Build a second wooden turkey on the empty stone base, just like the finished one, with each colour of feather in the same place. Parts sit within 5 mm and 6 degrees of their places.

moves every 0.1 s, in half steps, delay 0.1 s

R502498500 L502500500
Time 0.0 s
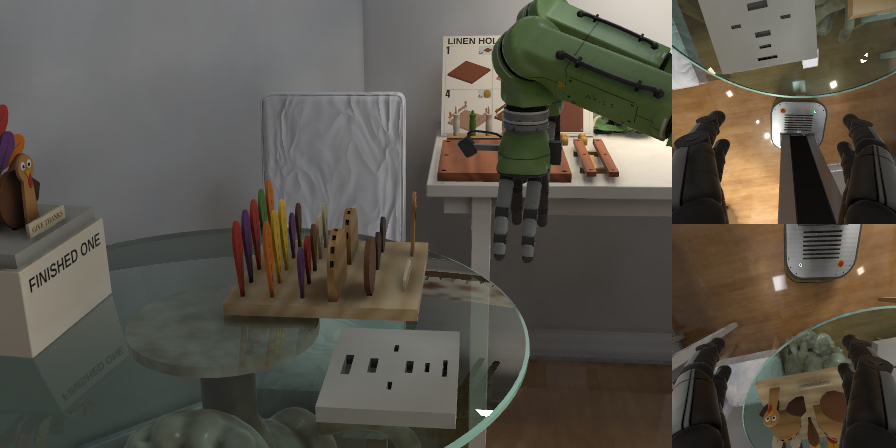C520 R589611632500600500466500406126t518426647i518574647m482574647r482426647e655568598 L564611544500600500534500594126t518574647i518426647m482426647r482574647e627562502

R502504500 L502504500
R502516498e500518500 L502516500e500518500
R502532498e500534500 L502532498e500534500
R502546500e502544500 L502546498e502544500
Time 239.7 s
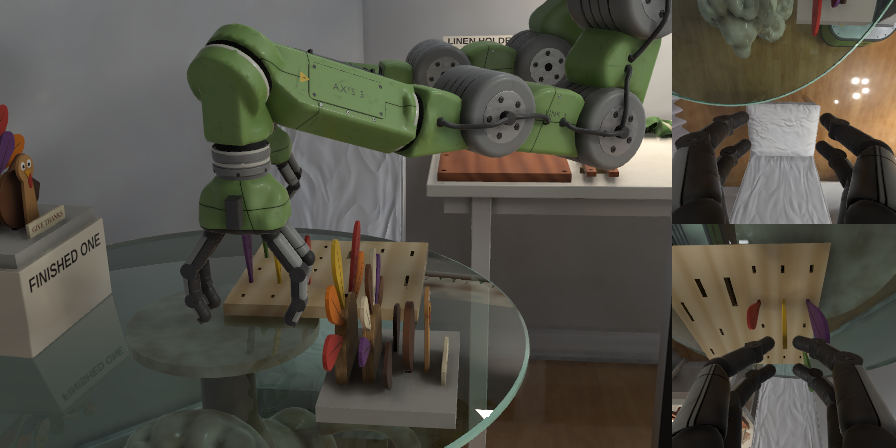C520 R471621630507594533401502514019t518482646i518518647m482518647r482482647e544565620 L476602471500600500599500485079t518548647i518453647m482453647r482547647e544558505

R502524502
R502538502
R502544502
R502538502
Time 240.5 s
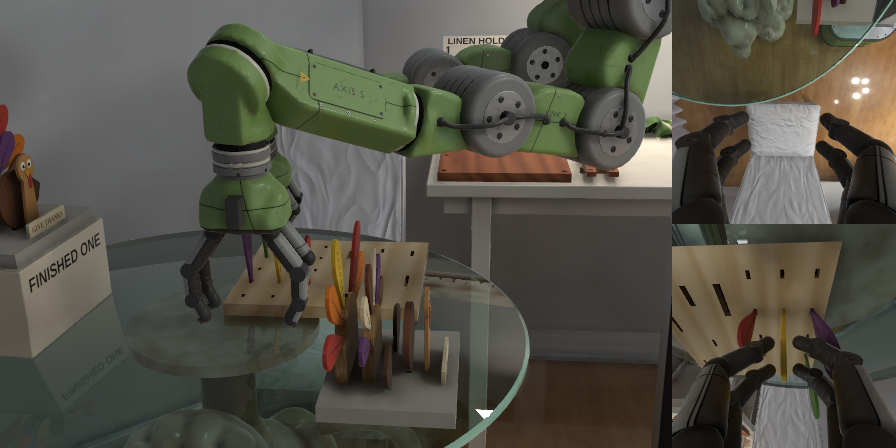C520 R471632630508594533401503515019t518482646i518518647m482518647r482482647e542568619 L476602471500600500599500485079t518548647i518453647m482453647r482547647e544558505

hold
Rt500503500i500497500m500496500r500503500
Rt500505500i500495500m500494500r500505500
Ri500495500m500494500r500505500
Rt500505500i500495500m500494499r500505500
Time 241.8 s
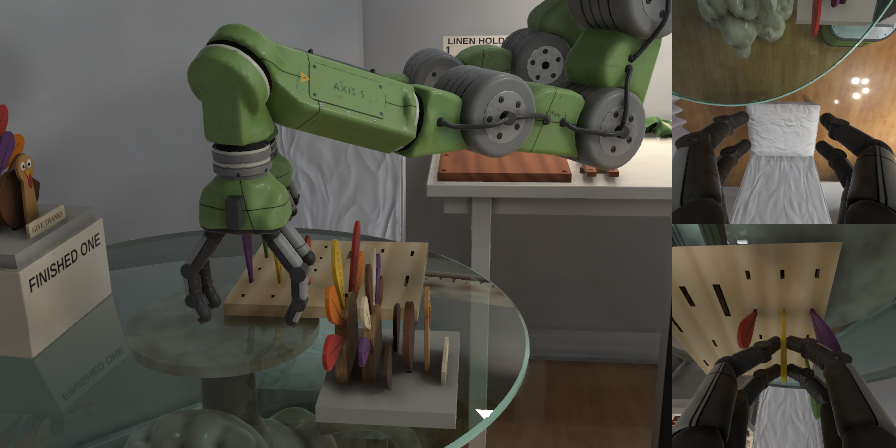C520 R471632630508594533401503515001t518492646i518508647m482508646r482491647e543569620 L476602471500600500599500485079t518548647i518453647m482453647r482547647e544558505

R504466499
R506454497
R509448491
R515446474496500501500
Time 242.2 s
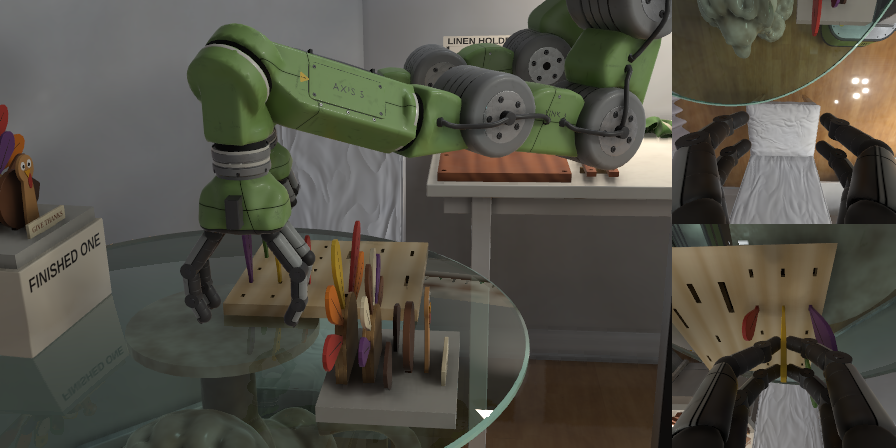C520 R471627630508594533401503515000t518492646i518508646m482507646r482491646e543566619 L476602471500600500599500485079t518548647i518453647m482453647r482547647e544558505

R523446457492500501500
R529442442488500502500
R535442429484502502500
R538444420482502502500
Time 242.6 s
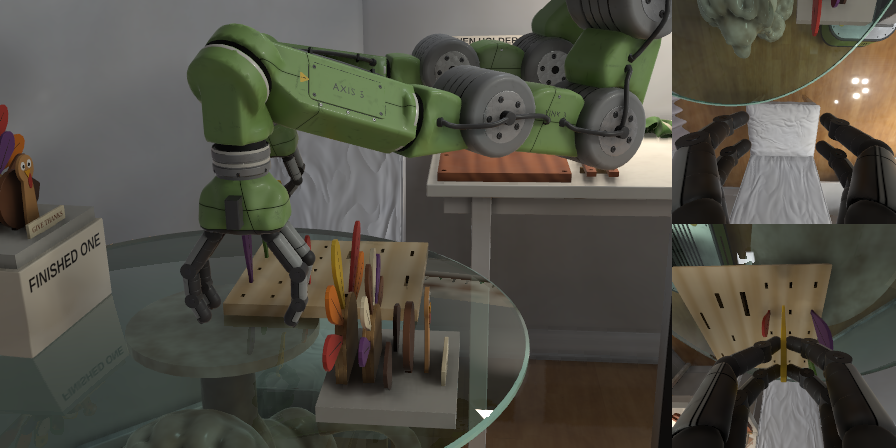C520 R474615621506596529401502514000t518492646i518508646m482507646r482491646e547562617 L476602471500600500599500485079t518548647i518453647m482453647r482547647e544558505

R539448416482500502500
R541452414482500502500
R541456414480500503500
R545462413480500503500e530484482
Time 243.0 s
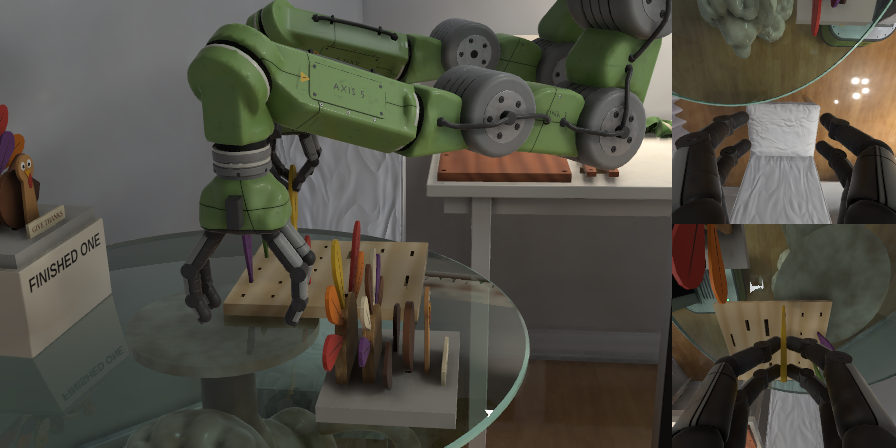C520 R482604603504599516401501515000t518492646i518508646m482507646r482491646e554555613 L476602471500600501599500485079t518548647i518453647m482453647r482547647e544558505

R549468413480502503500e532498482
R553474412480502503500e534506483
R556482416482500502500
R555492426484500502500
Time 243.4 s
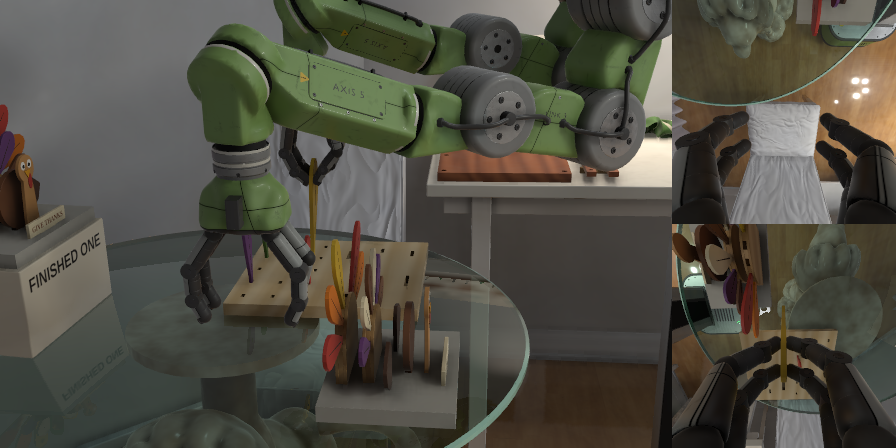C520 R492597584501600503401500515000t518492646i518508646m482507646r482491646e562554610 L476602471500600500599500485079t518548647i518453647m482453647r482547647e544558505

R553502441488500502500
R545510458
R535516473496500501500
R520520483
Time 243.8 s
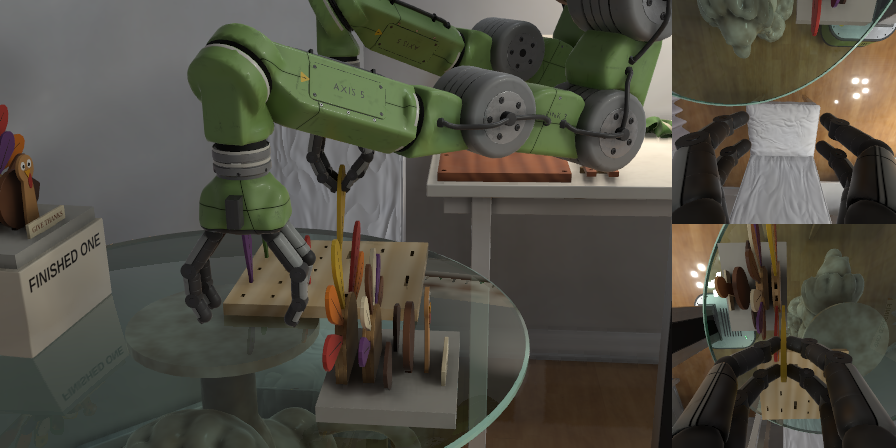C520 R502597570499600495401499515000t518492646i518508646m482507646r482491646e569556608 L476602471500600501599500485079t518548647i518453647m482453647r482547647e544558505

R509522491
R503514496
R502504500
hold
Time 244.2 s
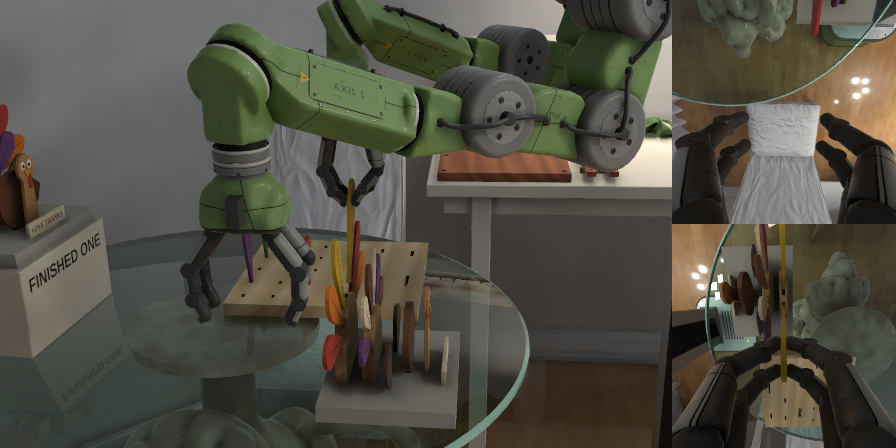C520 R505601568499600494401500515000t518492646i518508646m482507646r482491646e571559608 L476602471500600500599500485079t518548647i518453647m482453647r482547647e543558505

hold
hold
R502502500500498500500
R502508498
R502510498500498502500
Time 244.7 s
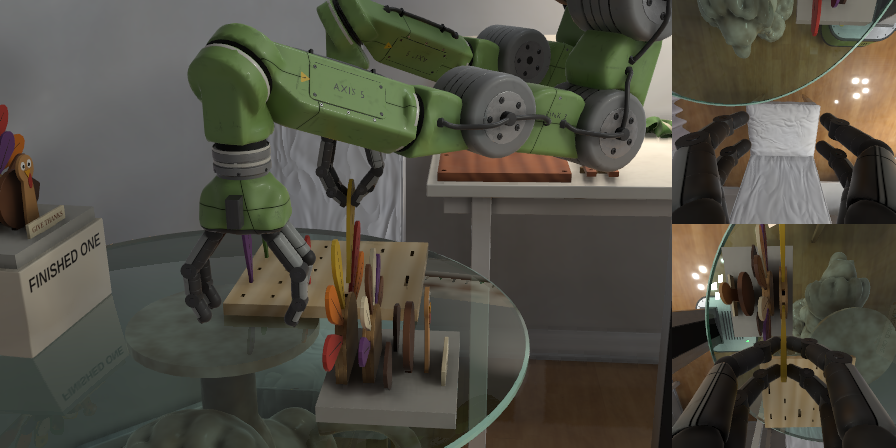C520 R505601567499600494401500514000t518492646i518508646m482507646r482491646e571559608 L476602471500600500599500485079t518548647i518453647m482453647r482547647e544558505

R502510498
R502510498
R502508498
R504508497
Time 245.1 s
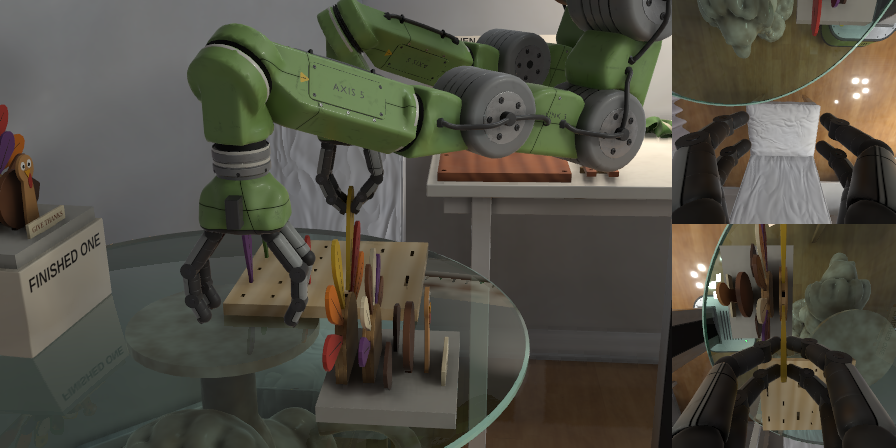C520 R504604566498600494401499513000t518492646i518508646m482507646r482491646e571560607 L476602471500600500599500485079t518548647i518453647m482453647r482547647e544558505

R504510497
R502510498
R502508498
R501508496
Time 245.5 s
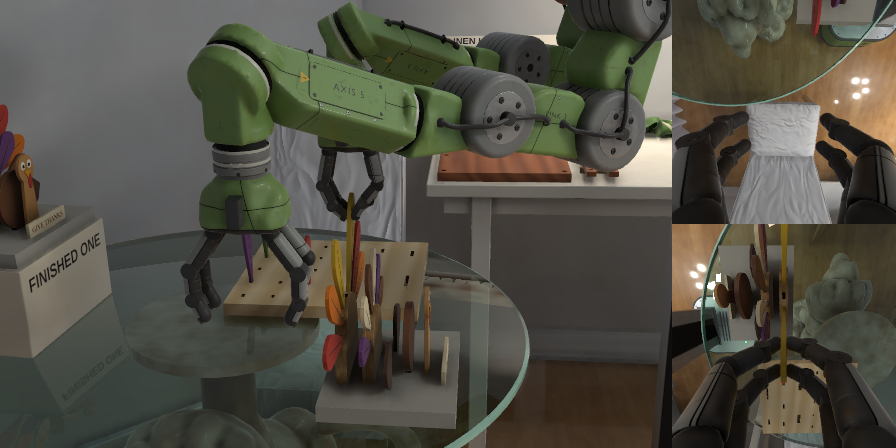C520 R505606565498600494401499513000t518492646i518508646m482507646r482491646e571561607 L476602471500600500599500485079t518548647i518453647m482453647r482547647e544558505

R501510496
R502510498
R502510498
R502510498
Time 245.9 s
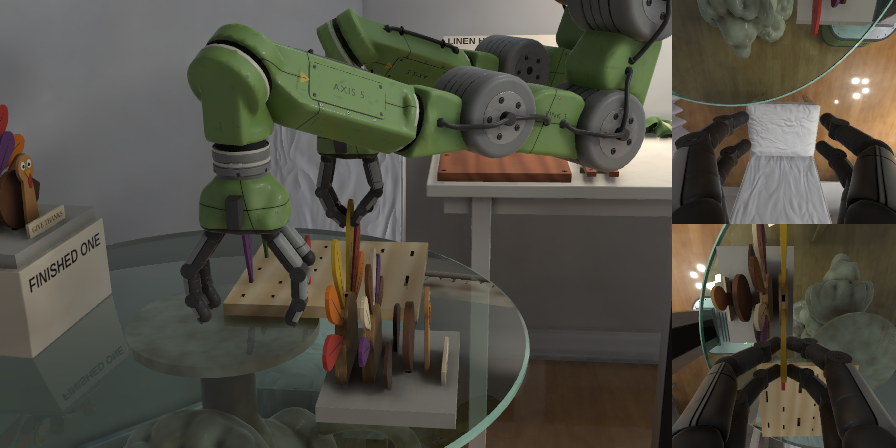C520 R504608564498600494401499513000t518492646i518508646m482507646r482491646e571562607 L476602471500600500599500485079t518548647i518453647m482453647r482547647e544558505

R502508498
hold
hold
hold
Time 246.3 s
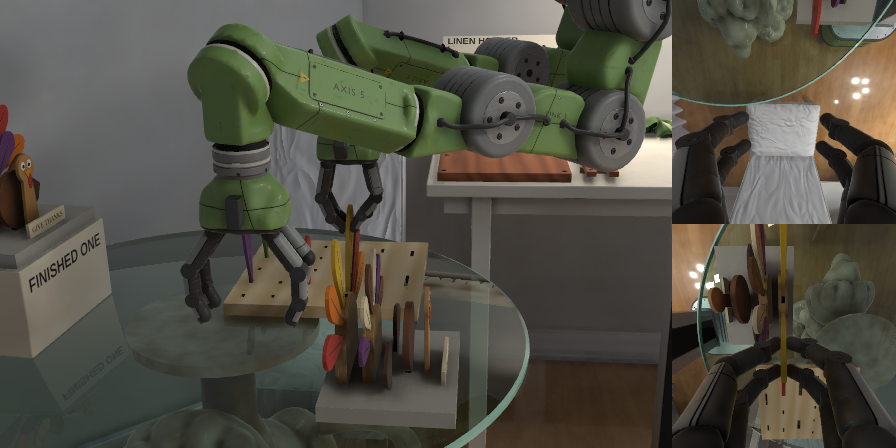C520 R504610564498600494401499513000t518492646i518508646m482507646r482491646e571563606 L476602471500600500599500485079t518548647i518453647m482453647r482547647e544558505

Rt500506497i500491496m500490496r500510496
Rt500499500i500499500m500499500r500501500
Ri500501500m500501500r500499500
Rt500499500i500502500m500501500r500499500
Rt500499500i500502500m500502500r500498500
Rt500498500i500502500m500502500r500498500
Rt500493500i500507500m500508500r500493500
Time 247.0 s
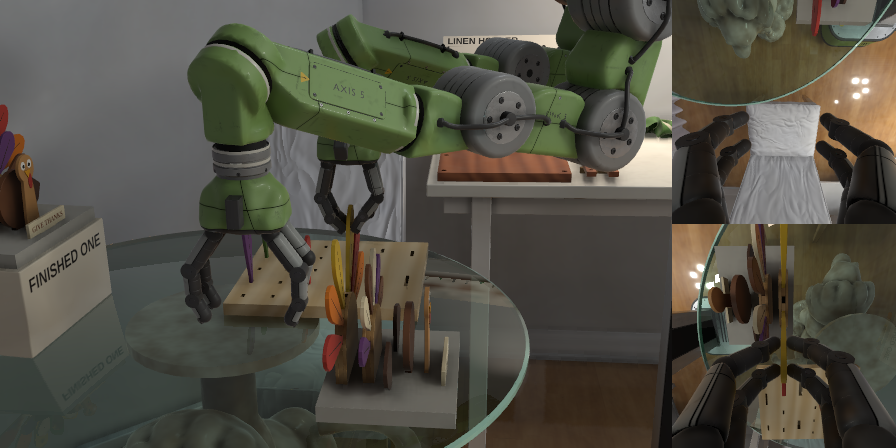C520 R504610564498600494401499513005t518489646i518511647m482510647r482489647e571563606 L476602471500600500599500485079t518548647i518453647m482453647r482547647e543558505

R504494503r500494500
R505480509
R504466518
R505454522
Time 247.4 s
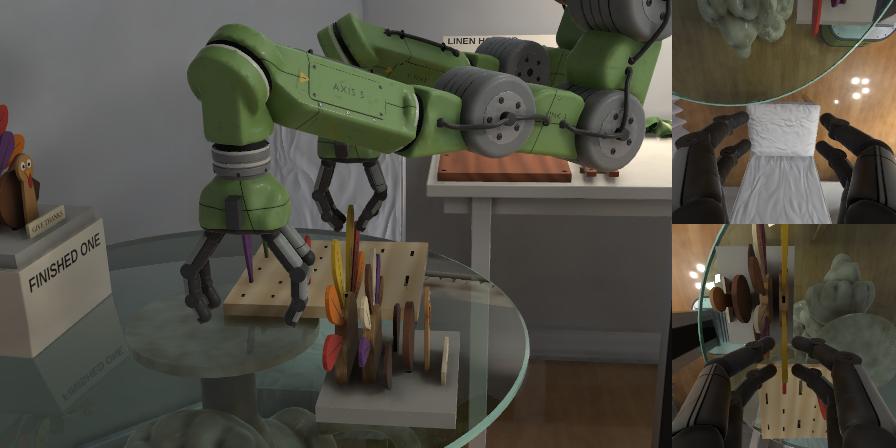C520 R504609564498600494401499513018t518483646i518517647m482517647r482483647e571563607 L476602471500600500599500485079t518548647i518453647m482453647r482547647e544558505

R505450526
R497462537
R488478550
R477494568504500497500
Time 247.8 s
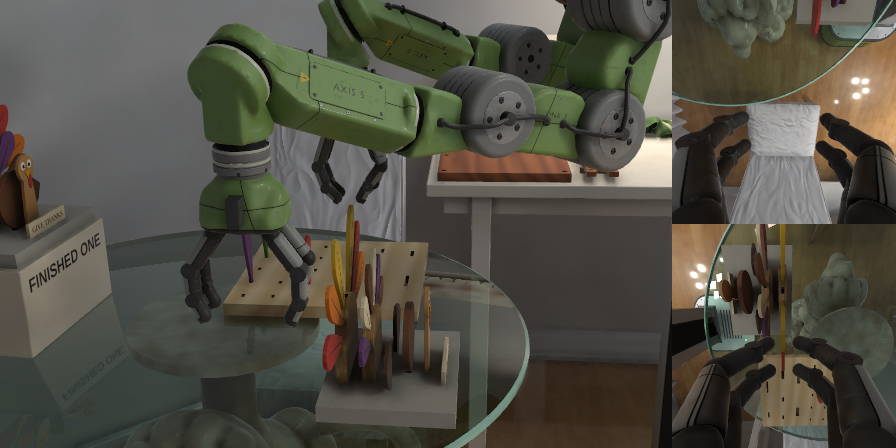C520 R504600570498600494401499513019t518483646i518518647m482518647r482482647e572558609 L476602471500600501599500485079t518548647i518453647m482453647r482547647e544558505

R469504583506500497500
R462512596508500497500
R459514600510502499500
R457516602510502499500
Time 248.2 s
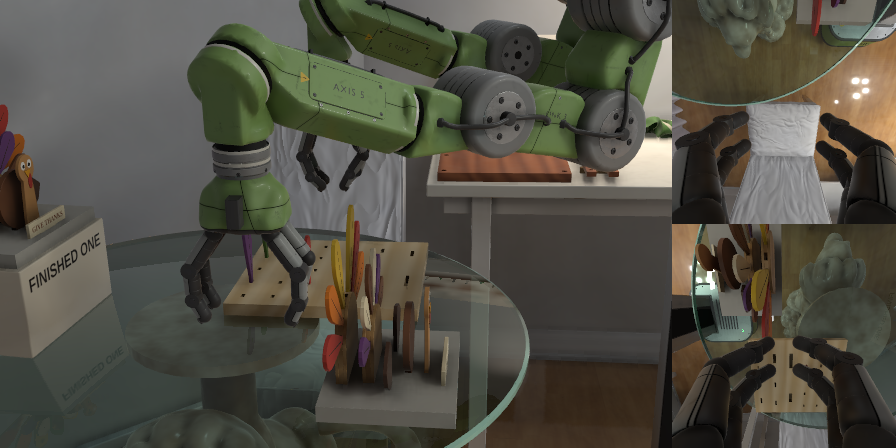C520 R497600586500600497401500513019t518483646i518518647m482518647r482482647e568557614 L476602471500600501599500485079t518548647i518453647m482453647r482547647e543558505

R457516602510500499500
R457516602510500499500
R457518601512500498500
R457518601512500498500
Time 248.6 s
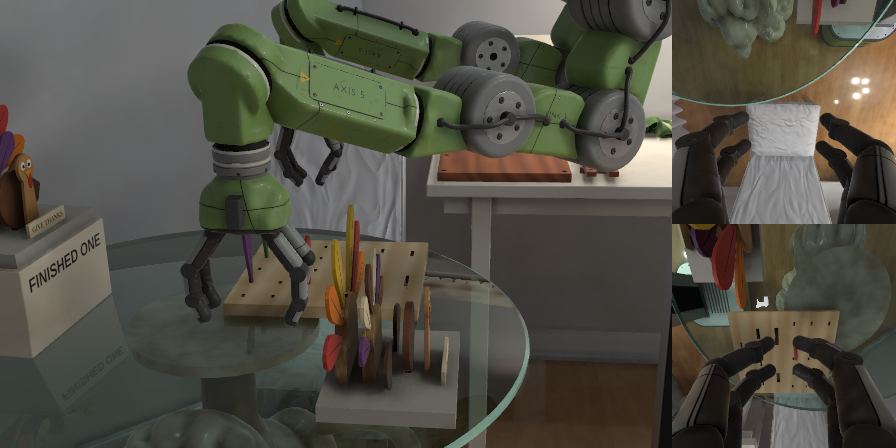C520 R489603605502600503401501514019t518483646i518518647m482518647r482482647e561558620 L476602471500600500599500485079t518548647i518453647m482453647r482547647e544558505

R457518601510500499500
R459518600510500499500
R459520600512500500500
R457522602512500500500
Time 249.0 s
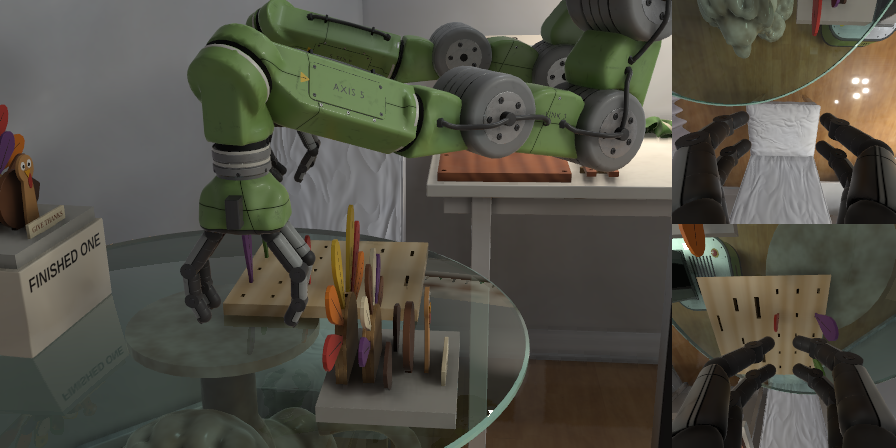C520 R479608627504599510401503514019t518483646i518518647m482518647r482482647e552559626 L476602471500600500599500485079t518548647i518453647m482453647r482547647e544558505

R457522601510502499500
R458522596510502499500
R461524590508500501500
R468526575506498501500
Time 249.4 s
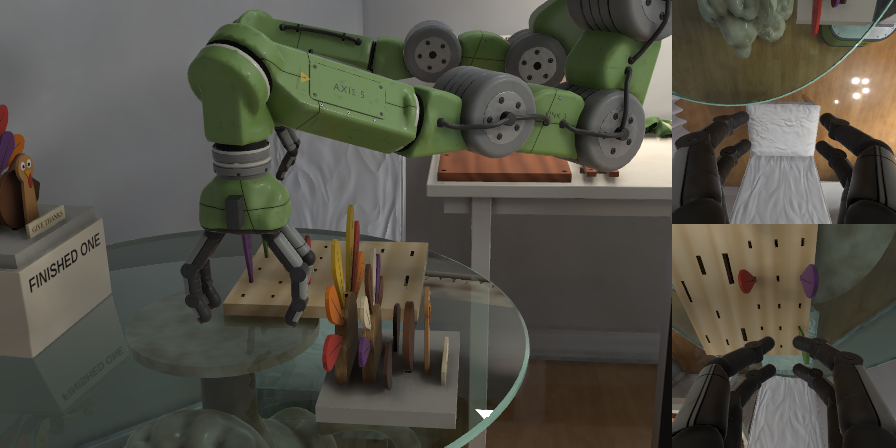C520 R468613651507598518401504516019t518483646i518518647m482518647r482482647e541558633 L476602471500600500599500485079t518548647i518453647m482453647r482547647e544558505

R475526558
R486528534
R496526515503500504500
R500516502
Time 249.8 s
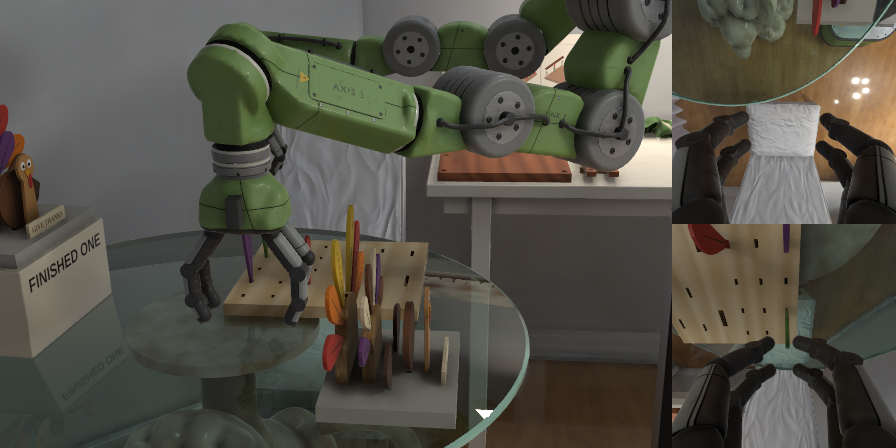C520 R463619664507598521401504515019t518483646i518518647m482518647r482482647e535557639 L476602471500600500599500485079t518548647i518453647m482453647r482547647e544558505

hold
R504500499
hold
R504502501e498486500
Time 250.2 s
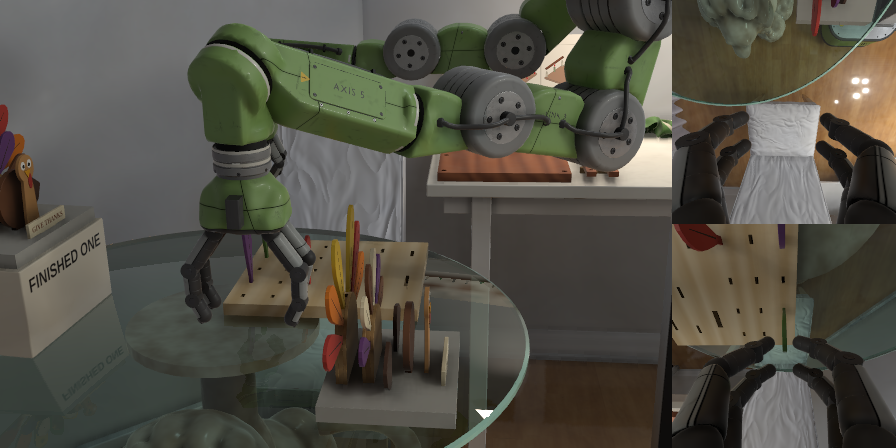C520 R462621664506597522401503515019t518483646i518518647m482518647r482482647e535558639 L476602471500600500599500485079t518548647i518453647m482453647r482547647e544558505

R502510502e494490501 Le498494500
R502522500
R506536499
R504538501
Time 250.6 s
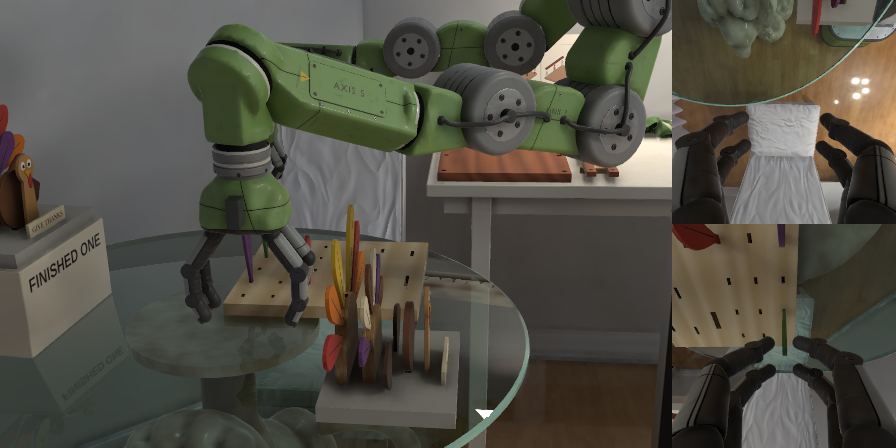C520 R462624664506597522401503515019t518483646i518518647m482518647r482482647e535558639 L477602471500600501599500485079t518548647i518453647m482453647r482547647e544557505

R504538501
R502526502
R502512500
R504504499
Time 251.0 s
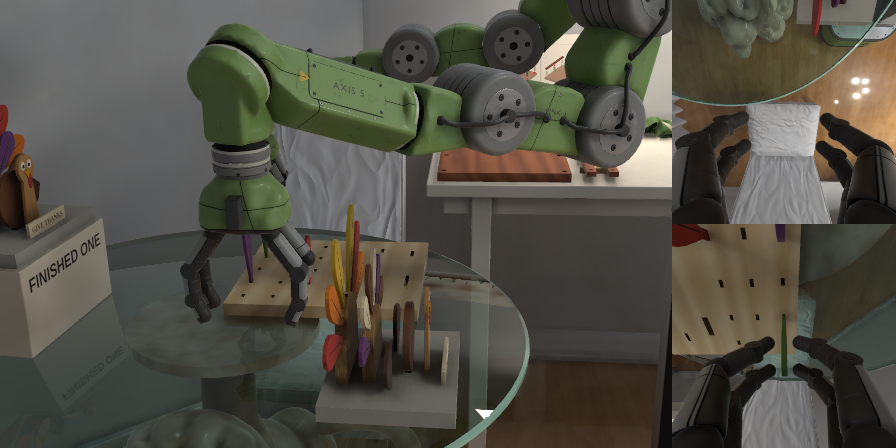C520 R462631664507597522401503515019t518483646i518518647m482518647r482482647e534560639 L476602471500600500599500485079t518548647i518453647m482453647r482547647e544557505

hold
hold
Rt500502500i500497500m500497500r500504500
R504498501t500505500i500495500m500495500r500506500
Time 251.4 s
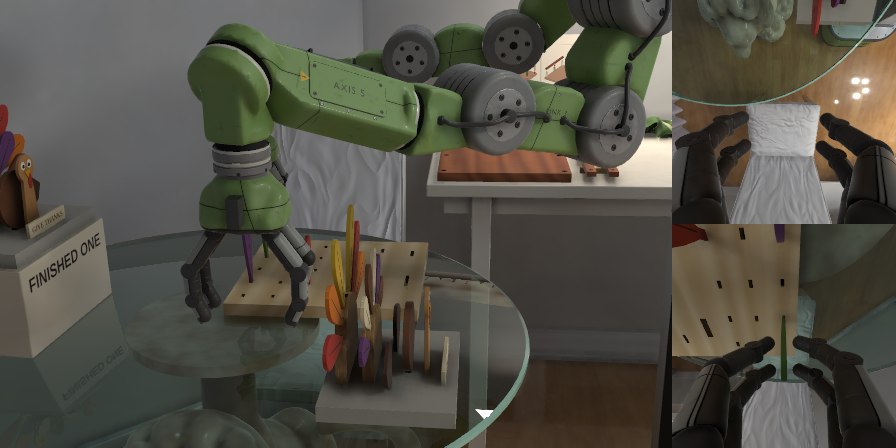C520 R462632664506597522401503515019t518483646i518518647m482518647r482482647e534561639 L476602471500600500599500485079t518548647i518453647m482453647r482547647e544557505

Ri500495500m500495500r500506500
Rt500505500i500495500m500494500r500506500
Rt500504501i500495500m500494500r500506500
Rt500504501i500494500m500494500r500506500
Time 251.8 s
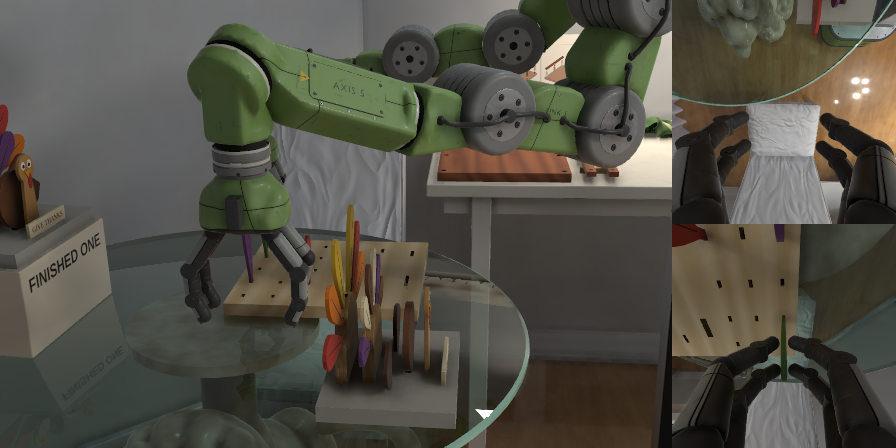C520 R462632664506597522401503515007t518489646i518512647m482511647r482489647e535561639 L476602471500600500599500485079t518548647i518453647m482453647r482547647e544557505

Rt500505500i500494500m500497500r500503500
Rt500503498i500496498m500495498r500505498
Rt500508496i500489494m500488494r500513494
Rt500513493i500482490m500481490r500520489
R504496501t500514493i500480490m500479489r500522488
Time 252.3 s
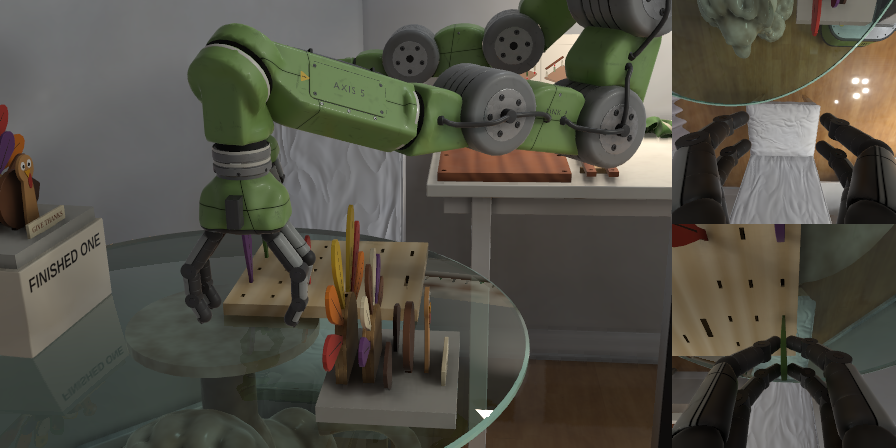C520 R462632664506597522401503515002t518491647i518509647m482509647r482491647e535561639 L476602471500600500599500485079t518548647i518453647m482453647r482547647e544557505

R504480501r500521489
R504466499
R505456495
R508456487
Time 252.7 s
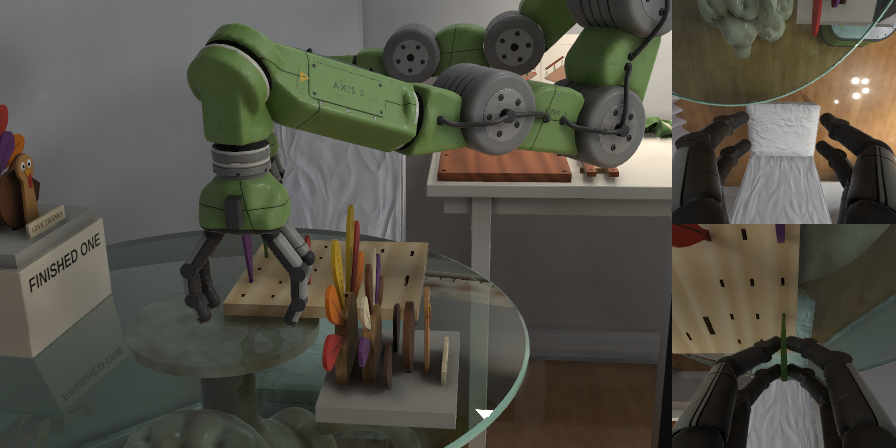C520 R462629664506597522401503515001t518492646i518508646m482509647r482492647e535560639 L476602471500600500599500485079t518548647i518453647m482453647r482547647e544557505

R514460466
R519466445
R522468424e519502463
R524468410e517504457
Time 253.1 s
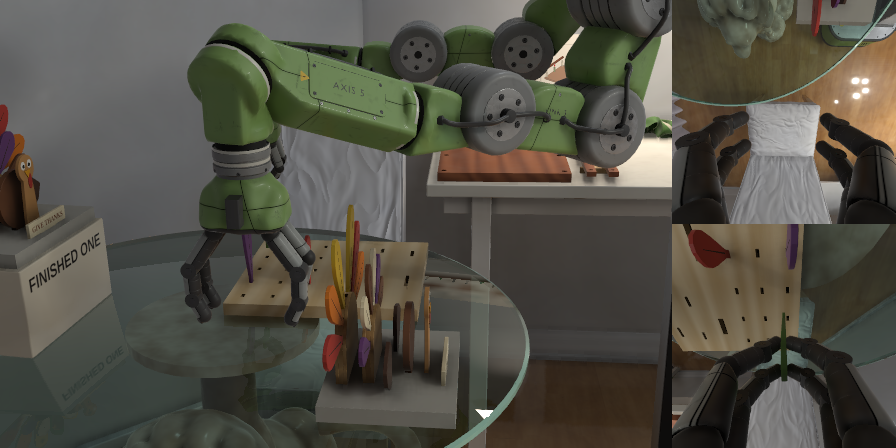C520 R464621657506597522401502515000t518492646i518508646m482509647r482492647e538559635 L476602471500600500599500485079t518548647i518453647m482453647r482547647e544557505

R527466402
R529468399
R527470398500500500500
R527470398
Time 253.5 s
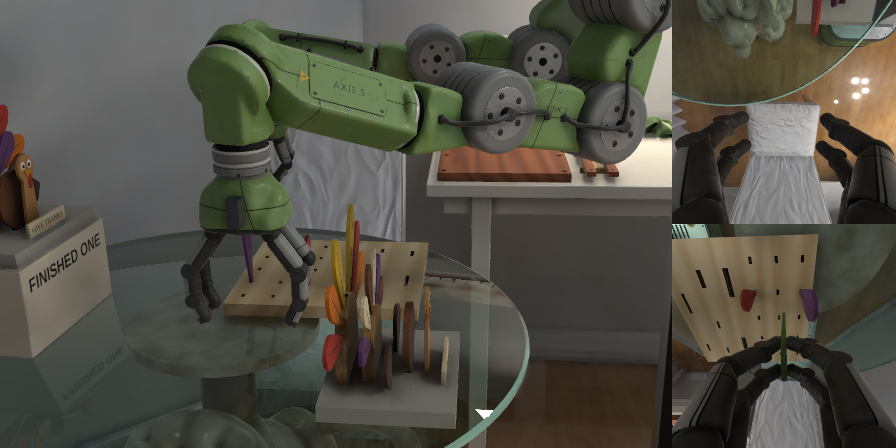C520 R469614637505597522401502515000t518492646i518508646m482509647r482492647e544559626 L477602471500600500599500485079t518548647i518453647m482453647r482547647e544557505

R527470398
R529470397e510484454
R529470399e508490455
R529470399500500500500
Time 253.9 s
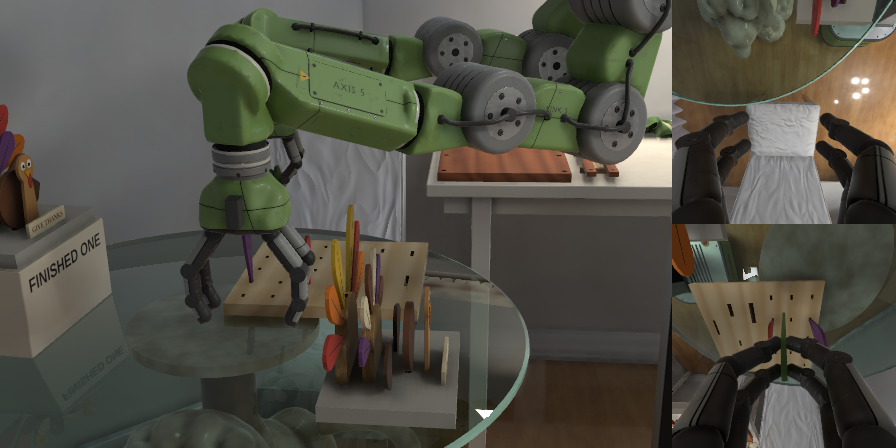C520 R475608615505597522401502515000t518492646i518508646m482509647r482492647e547556616 L476602471500600500599500485079t518548647i518453647m482453647r482547647e544557505

R529470399e506478453
R531472399e502482453
R533472399e504484451
R533472401500500502500e502482451
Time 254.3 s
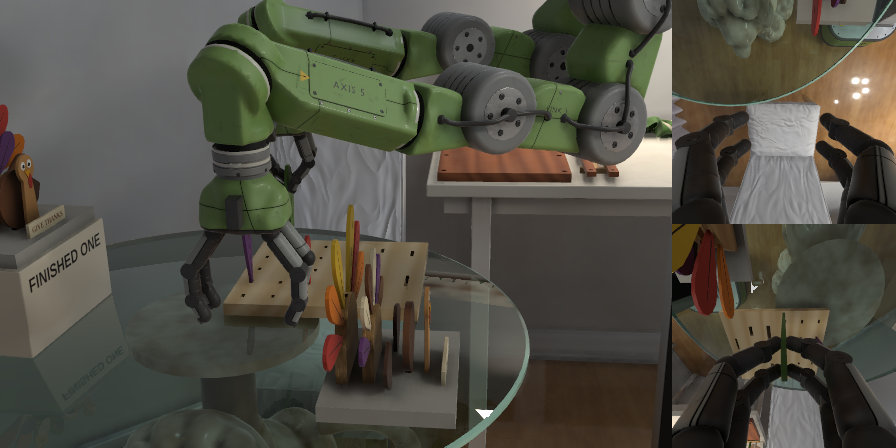C520 R481602592505597523401501515000t518492646i518508646m482509647r482492647e550552606 L476602471500600500599500485079t518548647i518453647m482453647r482547647e544557505

R533474401e503478449
R537474400e501478449
R540476402
R542478404e507476449
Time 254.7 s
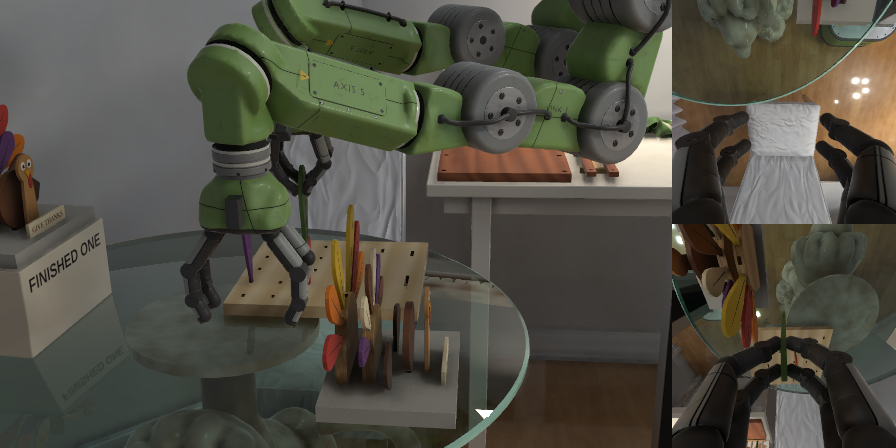C520 R487597573504597523401500515000t518492646i518508646m482509647r482492647e551548595 L476602471500600500599500485079t518548647i518453647m482453647r482547647e544557505

R543482414e510484454
R545490426
R544500448
R538506467
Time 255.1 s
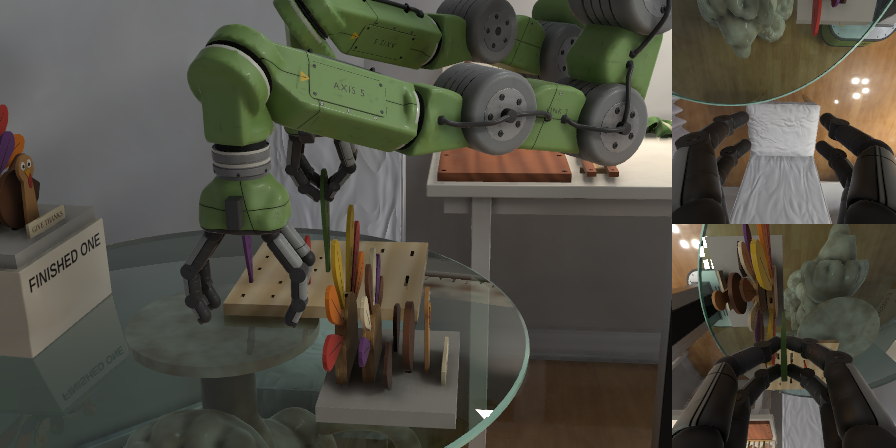C520 R495593553504597523401500515000t518492646i518508646m482509647r482492647e554544585 L476602471500600500599500485079t518548647i518453647m482453647r482547647e544557505

R524518487
R510522497
R504516501
hold
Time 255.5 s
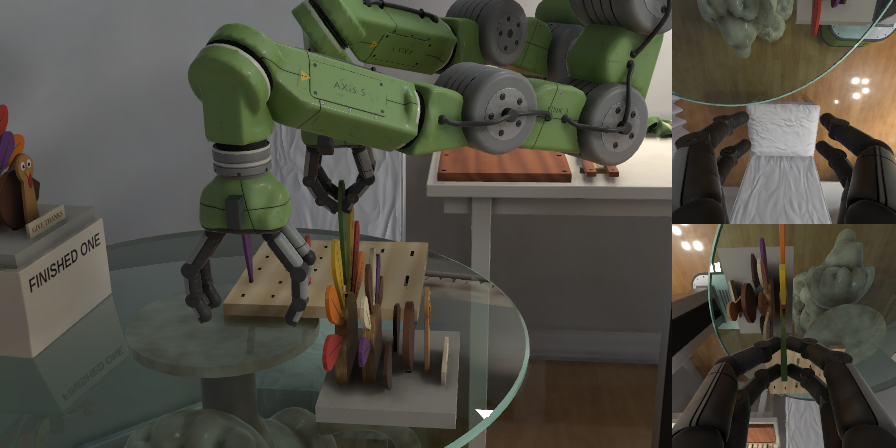C520 R502596547504597523401501515000t518492646i518508646m482509647r482492647e557546583 L477602471500600500599500485079t518548647i518453647m482453647r482547647e544557505

hold
hold
R503498504
hold
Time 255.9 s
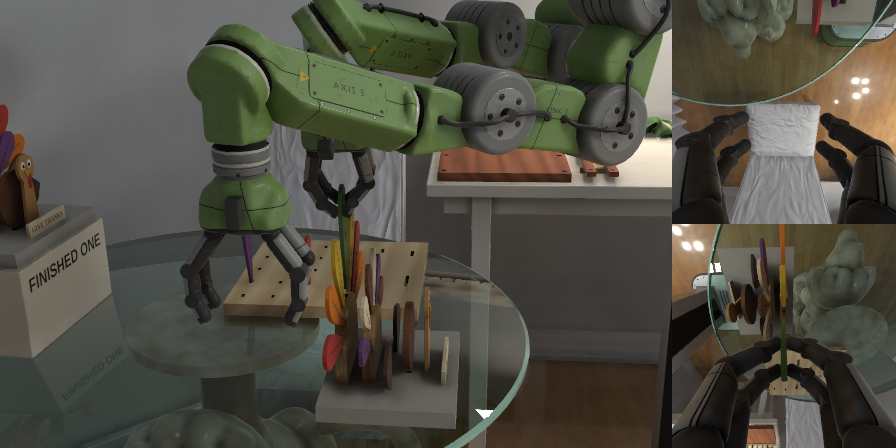C520 R502597547504597523401501515000t518492646i518508646m482509647r482492647e557546583 L476602471500600501599500485079t518548647i518453647m482453647r482547647e544557505

R503500504
R504504503500502502500
R504508503
R504510503
R504512501
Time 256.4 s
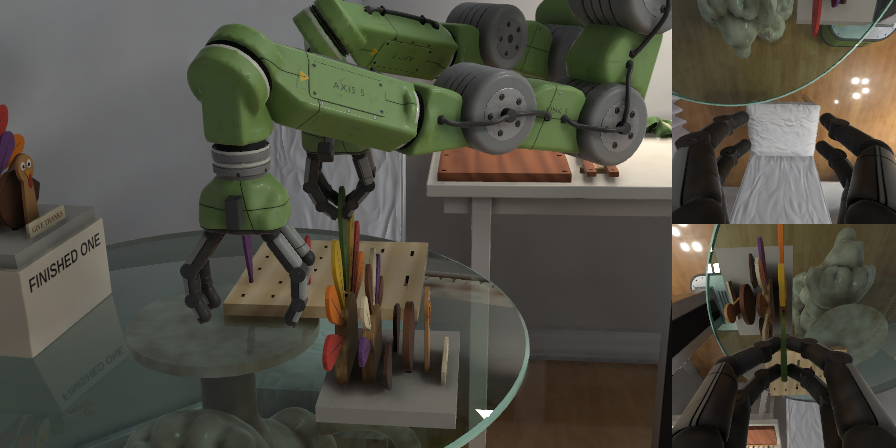C520 R501598547504597523401500516000t518492646i518508646m482509647r482492647e557547584 L476602471500600500599500485079t518548647i518453647m482453647r482547647e544557505

R504510501
R502510502
R503510504
R503510504
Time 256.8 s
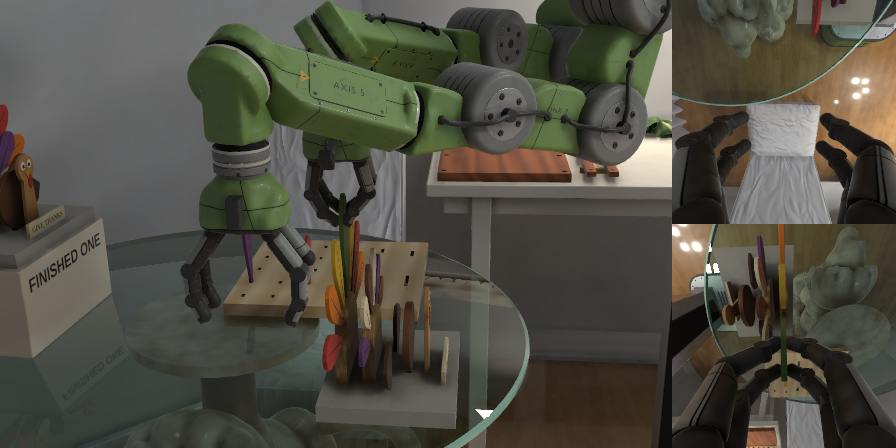C520 R502601547504597523401500516000t518492646i518508646m482509647r482492647e557549584 L476602471500600500599500485079t518548647i518453647m482453647r482547647e544557505

R504510501
R504510501
R504510501
R503510504
